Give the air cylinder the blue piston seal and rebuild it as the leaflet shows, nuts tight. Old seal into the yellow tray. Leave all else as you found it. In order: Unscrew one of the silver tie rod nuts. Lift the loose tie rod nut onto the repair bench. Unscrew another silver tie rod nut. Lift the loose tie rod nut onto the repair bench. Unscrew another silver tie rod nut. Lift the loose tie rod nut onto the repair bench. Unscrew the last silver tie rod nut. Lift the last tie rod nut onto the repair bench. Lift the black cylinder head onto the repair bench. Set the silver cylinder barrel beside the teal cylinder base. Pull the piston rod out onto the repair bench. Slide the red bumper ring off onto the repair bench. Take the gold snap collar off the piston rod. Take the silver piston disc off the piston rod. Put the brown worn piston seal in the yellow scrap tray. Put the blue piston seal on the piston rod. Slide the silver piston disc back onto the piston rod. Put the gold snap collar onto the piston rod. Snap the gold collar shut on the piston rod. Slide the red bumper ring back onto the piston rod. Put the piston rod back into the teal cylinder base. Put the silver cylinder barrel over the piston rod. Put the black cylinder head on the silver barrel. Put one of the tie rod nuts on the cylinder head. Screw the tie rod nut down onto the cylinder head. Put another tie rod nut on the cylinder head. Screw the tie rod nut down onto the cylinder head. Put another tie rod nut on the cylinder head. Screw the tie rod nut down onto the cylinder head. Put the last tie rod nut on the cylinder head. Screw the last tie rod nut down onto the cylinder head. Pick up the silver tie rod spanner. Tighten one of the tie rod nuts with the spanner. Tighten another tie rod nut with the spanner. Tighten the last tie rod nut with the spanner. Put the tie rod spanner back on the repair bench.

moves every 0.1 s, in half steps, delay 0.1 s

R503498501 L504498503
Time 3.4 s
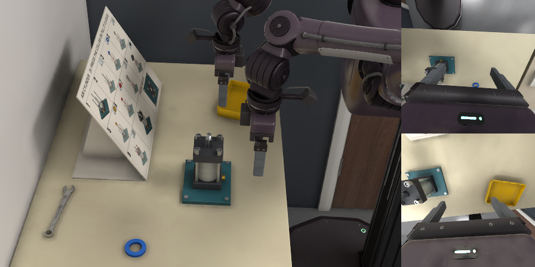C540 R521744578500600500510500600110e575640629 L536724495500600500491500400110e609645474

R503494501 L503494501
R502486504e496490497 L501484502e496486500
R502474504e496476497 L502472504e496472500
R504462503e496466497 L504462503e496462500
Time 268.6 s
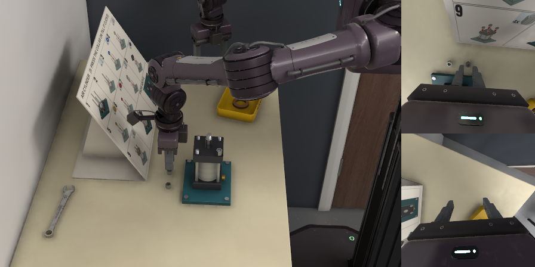C540 R514768646500600500592500538070e561656686 L487778544500600500505500600020e530671496

hold
L500500496
hold
hold
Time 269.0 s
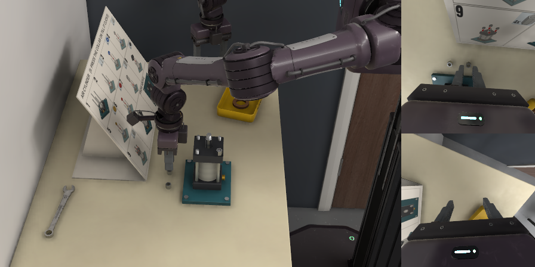C540 R514768646500600500592500538070e561656686 L486778544500600500505500600020e530671496

hold
L502510499
L503524501500498500500
L503530501
L502526499
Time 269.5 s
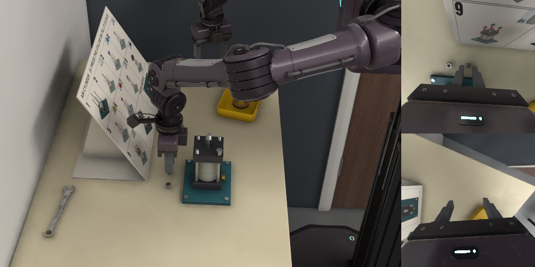C540 R514768646500600500592500538070e561656686 L486781544500600500504500600020e530673497

L503516496
L504504498
hold
L502498499501500502480
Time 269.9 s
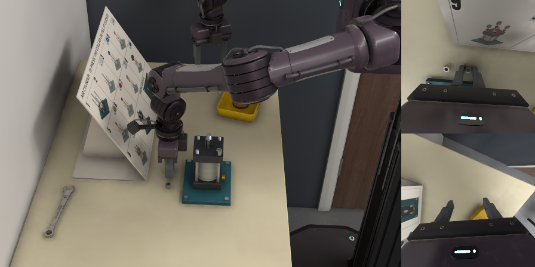C540 R514768646500600500592500538070e561656686 L486785544500600500504500600020e530675498

hold
hold
hold
hold
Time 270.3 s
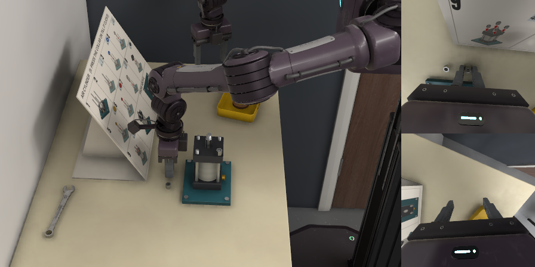C540 R514768646500600500592500538070e561656686 L486785544499600500504500600013e530675498

hold
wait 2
L502466483500490500500
L501432468500478500500
L499410455502464499500
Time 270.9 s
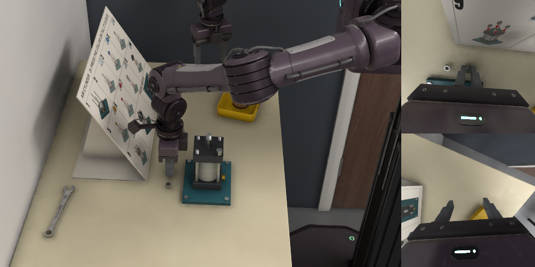C540 R513768646500600500592500538070e561656686 L486782543499600500501500600012e530674496

L501404450501454497500
L502400449499448498500e518454452
Re495504496 L506400452500444500500e517436459
L510398454500434500500e520418465
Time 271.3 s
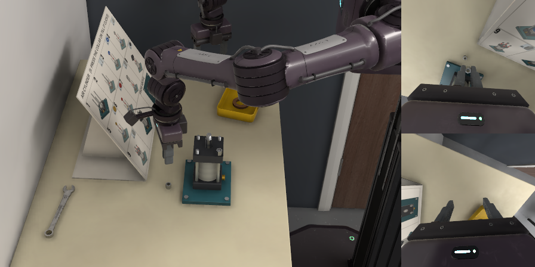C540 R514768646500600500592500538070e561656686 L486761533499600500469500595012e534664483

L512396459499424498500e521412475
L522400468501410497500e524420481
L527410479502398499500e527430483
L534432491499392498500e521454489
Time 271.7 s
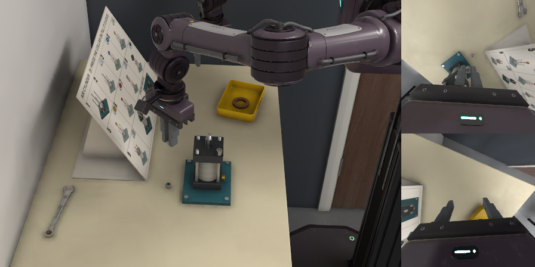C540 R514767646500600500592500538070e561656686 L488739524499600500421499562012e540646475

L536454508499392498500e510484493
L538478525502390499500e498504501
L538502534501388497500e491516505
L536524542499388498500e481528515
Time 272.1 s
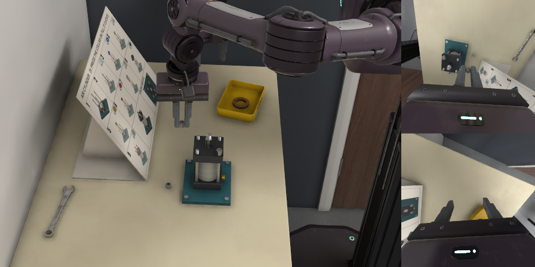C540 R514767646500600500592500538070e561656686 L496728525499600500401499483012e544640471

L533540550500388500500e477528521
L529556550501390502500e474524532
L524564549503394501500e473530535
L515564537502416499500
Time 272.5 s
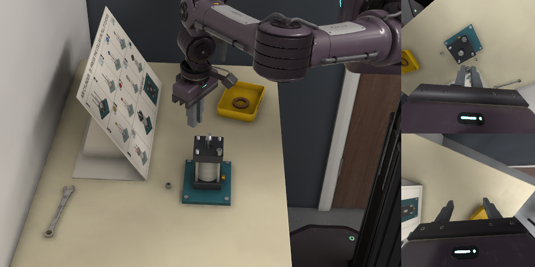C540 R514768646500600500592500538070e561656686 L503737536500600499448499415012e539646476

L509558522502446499500
L505534509501474502500
L503510501501492502500
hold
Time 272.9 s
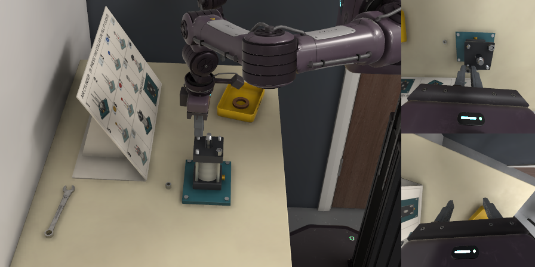C540 R513768646500600500592500538070e561656686 L505749542500600500490500400012e536653480

hold
L501504497
L499510498
L499514498
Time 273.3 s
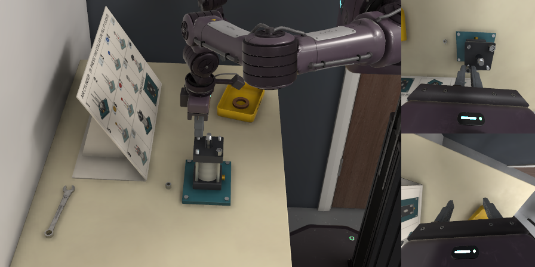C540 R514768646500600500592500538070e561656686 L505749542500600500490500400012e536653480

L501514497
hold
L501502497
hold
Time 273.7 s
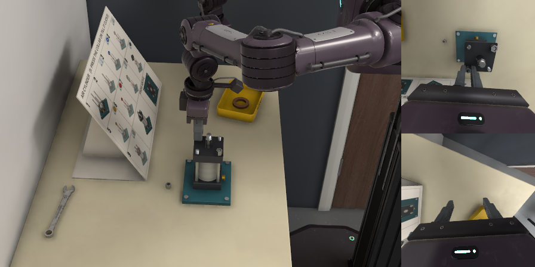C540 R514768646500600500592500538070e561656686 L504752542500600500490500400012e535655480

hold
L501502497500550500500e497486511
L501502497498600501500
L501502497499616503500
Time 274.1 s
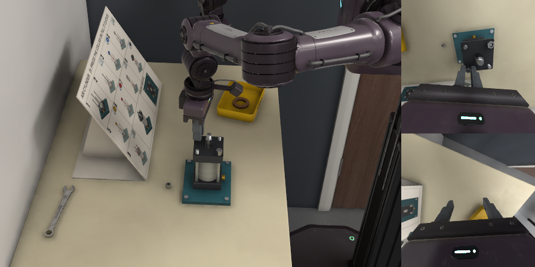C540 R514768646500600500592500538070e561657686 L504752542500600500465500406012e535653481

L501502497501616502500e498476513
L501502497500618500500
L501502497498618501500
L501502497499618503500e497478515
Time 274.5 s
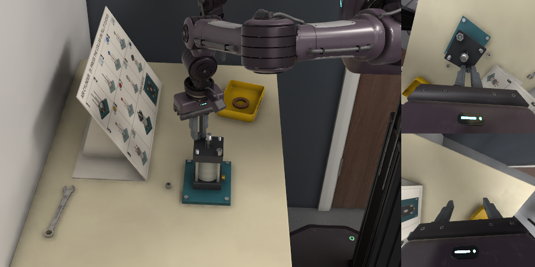C540 R514768646500600500592500538070e561656686 L504752542500600500405500468012e535648483

L501502497501620502500
L501502497501618502500
L501502497499618503500
L501502497499618503500e498492513
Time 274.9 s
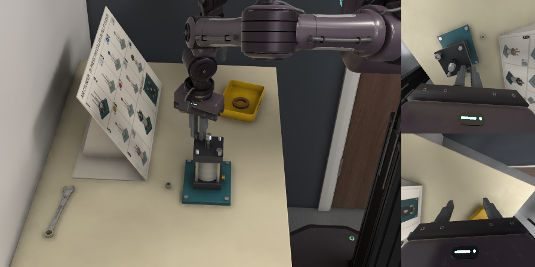C540 R514768646500600500592500538070e561656686 L504752542500600500416500554012e535643486

L501502497500618500500e497504504
L501502497500618500500e498506501
L501502497501618502500e498500505
L501502497501618502500e498506501
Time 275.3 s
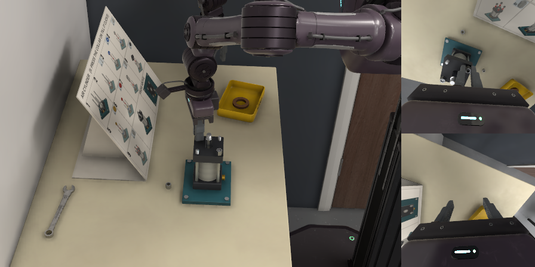C540 R514768646500600500592500538070e561656686 L504752542500600500491500600012e535642487

L501502497501616502500
L501502497501616502500e498506501
L501502497501618502500
L501502497500618500500e497504504
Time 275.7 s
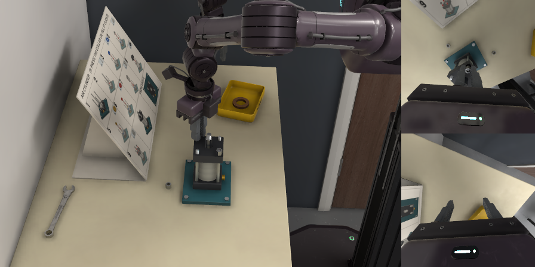C540 R514768646500600500592500538070e561656686 L504752542500600500572500570012e535642487

L501502497500618500500e496508502
L501502497501618502500e498506501
L501502497501618502500e497506504
L501502497500618500500e497504506
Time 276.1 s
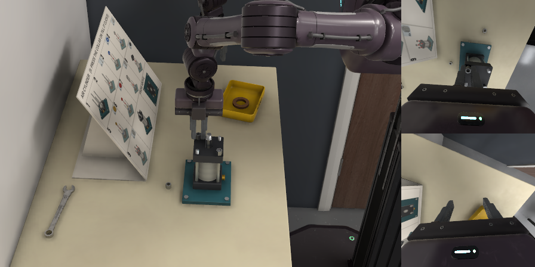C540 R514768646500600500592500538070e561656686 L504752542500600500599500487012e535642487

L501502497500608500510
L501502497500568500508
hold
hold
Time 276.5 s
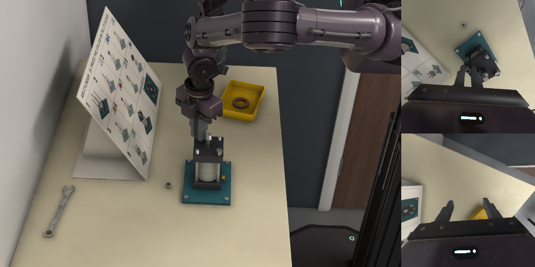C540 R514768646500600500592500538070e561656686 L504752542500600500572500430020e535640488

L504500498501492502500
L504498500501454502500
L504496500500412500500
L503498496500394500500
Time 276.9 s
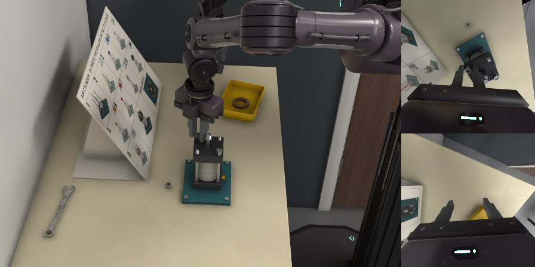C540 R514768646500600500592500538070e561656686 L504752542500600500587500450020e535641487

L501500497500392500500
L501500497500392500500
L502498499500390500500e499518494
L502498499500390500500
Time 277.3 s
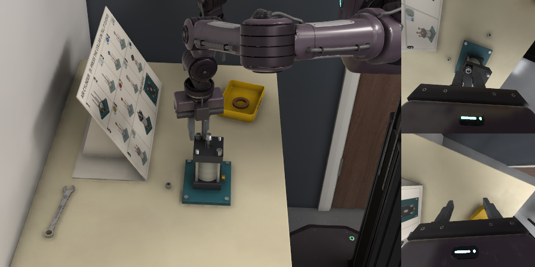C540 R513768646500600500592500538070e561656686 L504752542500600500595500530020e535648483

L504498500500392500500
L504498498500392500500
L501498497500392500500
L502498499500390500500
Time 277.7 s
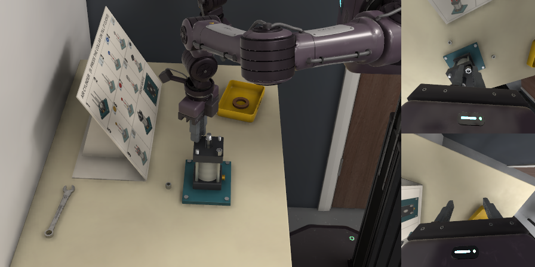C540 R514768646500600500592500538070e561656686 L504752542500600500541500591020e535652481

L502498499501390502500e501514497
L504498498500392500500e499496503
L504498498500392500500
L502498499500392500500e497500506
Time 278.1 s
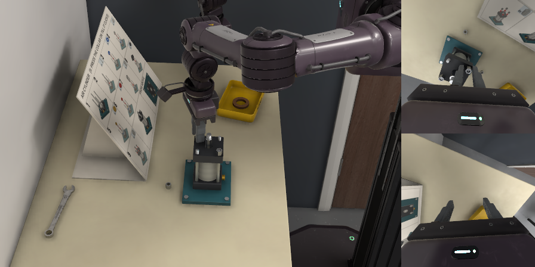C540 R514767646500600500592500538070e561657686 L504752542500600500460500592020e535655480

L504500498500390500500e497496506
L502498499500390500500e497500504
L502500499500392500500e497500504
L502498499500392500500
